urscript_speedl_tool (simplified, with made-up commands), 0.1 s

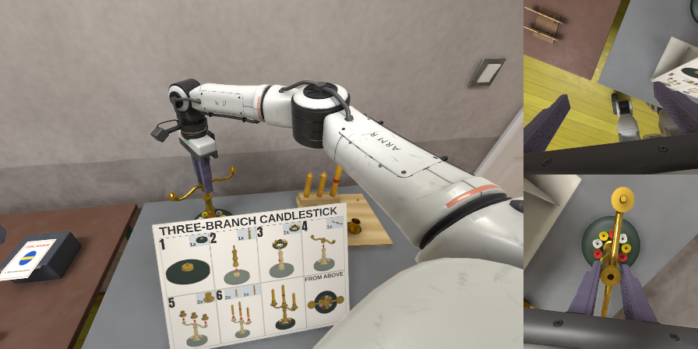R -165 407 489, 0 100 0, -63 0 78, 29. L -380 215 124, 0 100 0, 79 0 61, 128. Base. Head -38 37. Camera 598, 0 60 80, 100 0 0

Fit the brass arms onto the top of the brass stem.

right: speedl(in_tool([0.007, -0.004, 0.012, 0.00, 0.00, 0.00]), a=5)
right: rq_move(254)
left: speedl(in_tool([0.000, 0.000, 0.000, 0.00, 0.00, 0.00]), a=5)
left: rq_move(0)
set_base([0.000, 0.000, 0.00])
set_head([0.00, 0.00])
